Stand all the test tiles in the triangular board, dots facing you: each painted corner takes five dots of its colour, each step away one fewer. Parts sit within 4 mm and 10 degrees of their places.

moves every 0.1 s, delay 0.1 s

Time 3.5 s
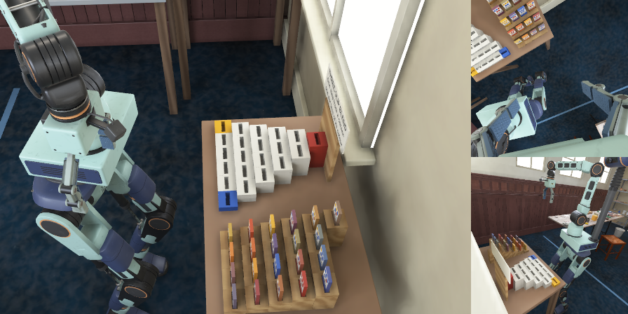C551 R440683378500600500483500401138e394611454

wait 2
Re493501496
Re488503493
Re487503492
Re490502493
hold
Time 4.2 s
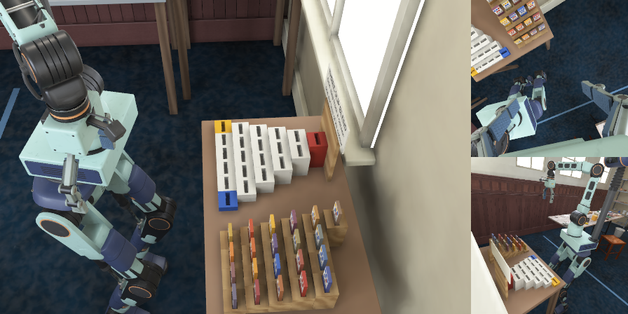C551 R440683378500600500483500402138e389612450

hold
hold
B500499501
B499495505
B499489511
B498482517
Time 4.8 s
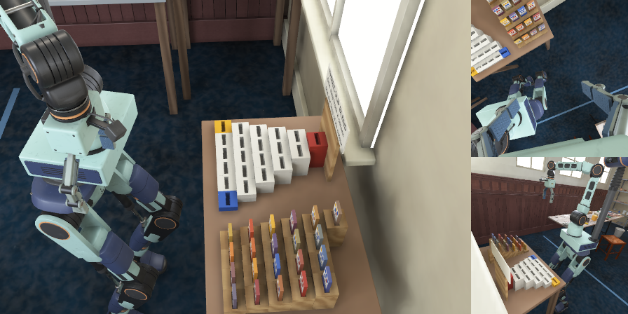C551 R440683378500600500484500401138e389612448

B498475522
B497471526
B497468530
B497466532
B497466532
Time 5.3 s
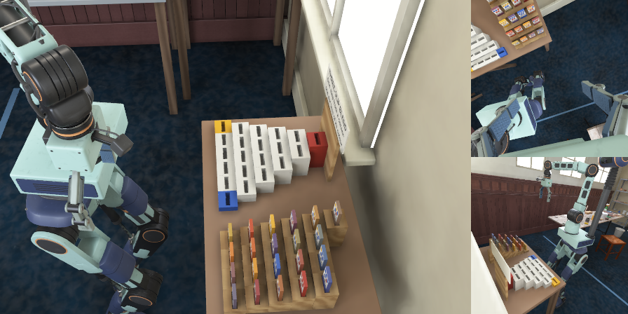C551 R444683367500600500493500400138e386612431

B497467530
B498470528
B498474525
B498479520
B498484515
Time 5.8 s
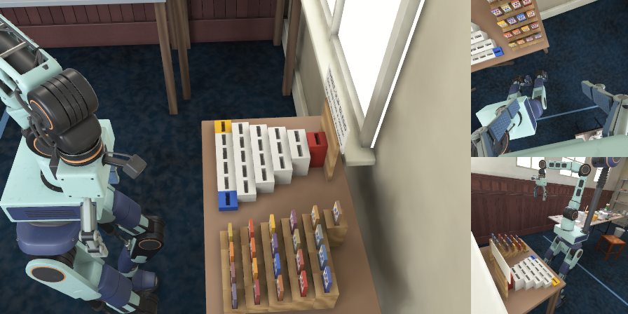C551 R450683355500600500504500400138e385612414

B499491508
hold
hold
hold
hold
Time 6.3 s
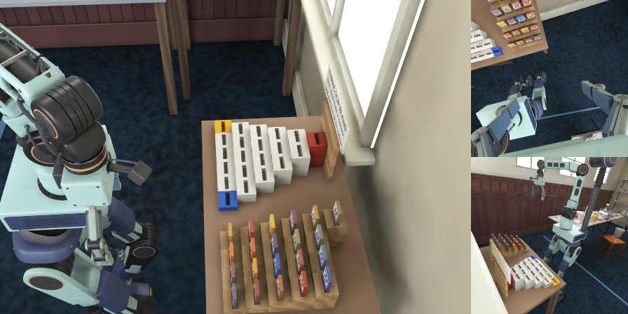C551 R451683353500600500506500400138e385612412

hold
R503504503500496500460
R508510508500492500460
R514518514500487500460
R519524518500483500460
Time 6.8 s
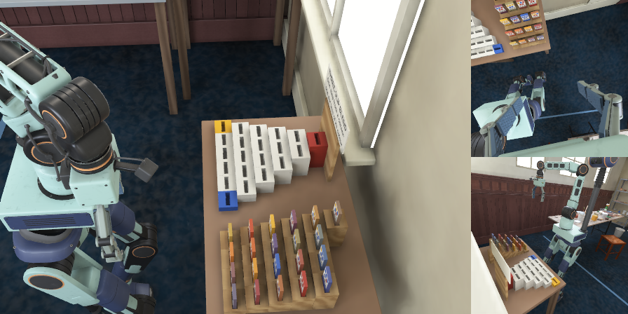C551 R454687357500600500517500402112e385612411

R523528521500482500460
R524529522500482500460
R524529523500482499460
R523529523500482499460
R523529523500482499472
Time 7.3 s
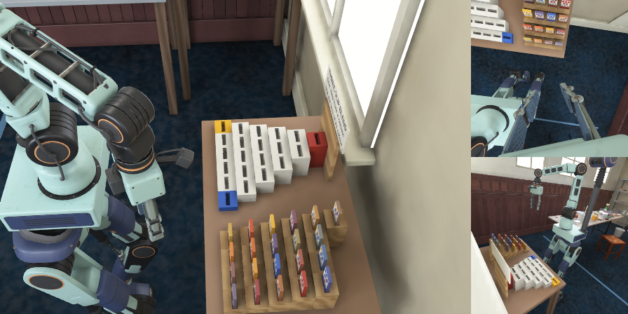C551 R467703369499600500550500413040e393611410

R524530523501482500500
R524530522501482500500
R524530522500482499500
R523529522500482499500
R522529522500482499500
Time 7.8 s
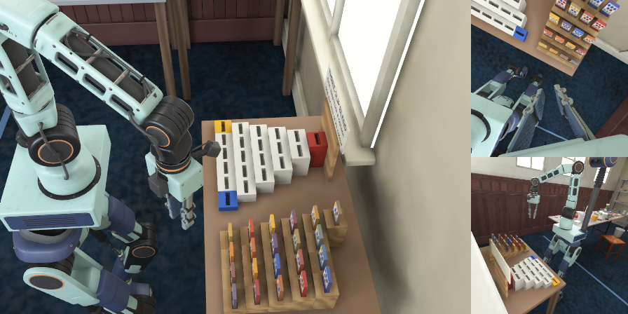C551 R480719381499600500576501436026e410610415

R523531521500482499500
R522530521501483499500
R522531521501482499500
R522532520500482499500
R521533519500482499500
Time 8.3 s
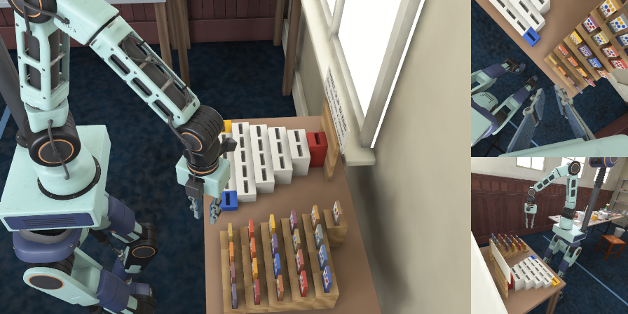C551 R492737393499600500594501465026e430613425

R520533519500482499500
R519535518500482499500
R517535516500483499500
R512534511501485499500
R508530507501487499500e525514501
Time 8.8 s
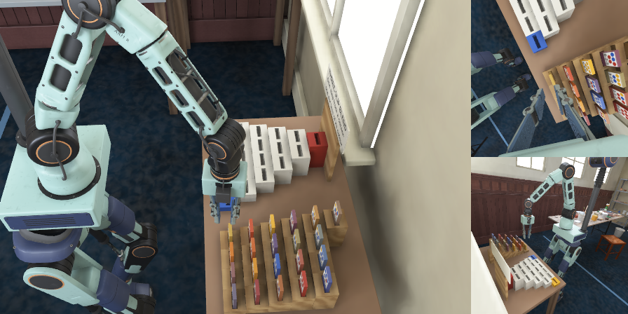C551 R502758402499600500600501500026e449621429

R504522503500492499500
R501515502500496499500
R500508500
R500504499
hold
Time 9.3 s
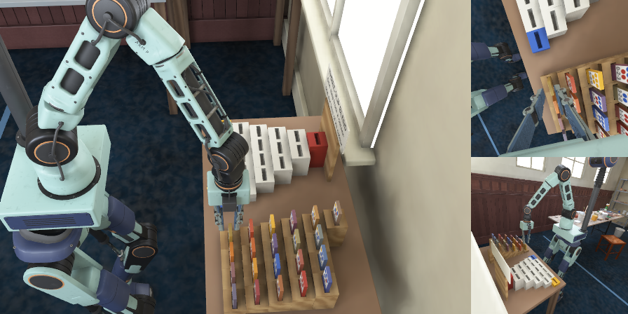C551 R503764403500600500600500506026e454625429

hold
hold
R501507500
R503516500
R503522500499499500500
R502523500
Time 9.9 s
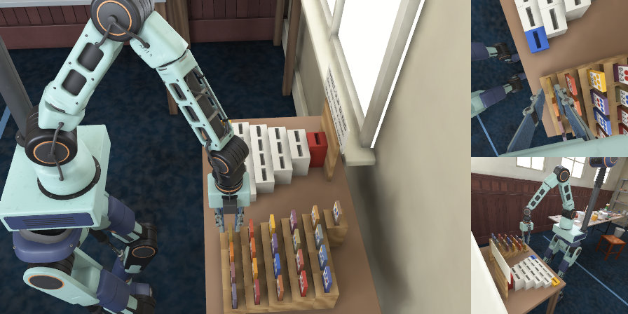C551 R503770403500600500600500506026e459628428

R500517500
R500510500
R500504500
hold
hold
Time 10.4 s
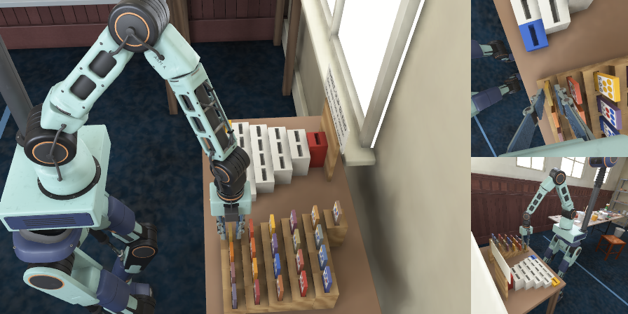C551 R504775403500600499600500506026e463631427

R500499500500500500474
hold
R500500500
hold
hold
